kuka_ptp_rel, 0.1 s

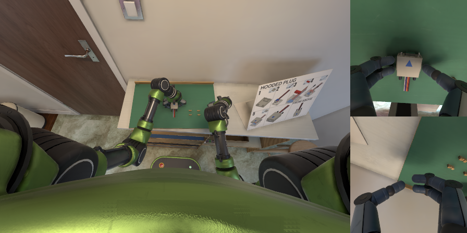R joints -13 -16 124 -49 -68 -94, 498 -222 92, 55 0 -84, -42 86 -28, 12, tips 0 -15 129, 12 14 130, -12 14 131. L joints -16 8 97 37 -90 113, 496 33 18, -1 1 -100, 4 -100 -1, 53, tips 0 35 133, 12 -35 134, -12 -35 134. Torso joints 598. Camera 91 3 800, 39 2 -92, 6 -100 0

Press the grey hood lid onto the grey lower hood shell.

R: GRIP(13.1)
L: PTP_REL {A1 0.58, A2 -2.79, A3 4.04, A4 1.18, A5 2.48, A6 -2.88}
L: GRIP(53.0)
